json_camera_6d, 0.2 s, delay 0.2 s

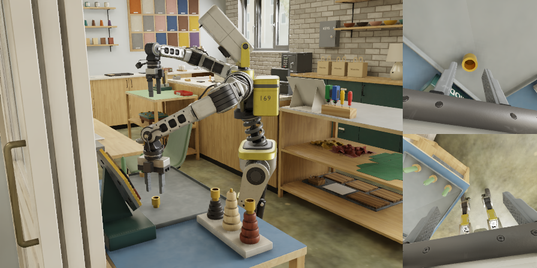R -224 -199 1896, 3 97 23, 19 -23 95, 110. L -169 201 1435, 3 97 23, 90 7 -43, 45. Base. Camera 1417, -3 -97 -23
{"right": {"position": [-0.224, -0.199, 1.896], "rotation": [-0.981, -0.020, 0.194, 0.194, -0.229, 0.954], "gripper": 0.110}, "left": {"position": [-0.169, 0.201, 1.435], "rotation": [0.438, -0.221, 0.871, 0.899, 0.074, -0.433], "gripper": 0.045}, "base": [0.000, 0.000, 0.000]}

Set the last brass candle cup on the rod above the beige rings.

{"right": {"position": [-0.224, -0.199, 1.897], "rotation": [-0.981, -0.020, 0.195, 0.194, -0.229, 0.954], "gripper": 0.110}, "left": {"position": [-0.169, 0.206, 1.436], "rotation": [0.440, -0.219, 0.871, 0.898, 0.077, -0.434], "gripper": 0.045}, "base": [0.000, 0.000, 0.000]}
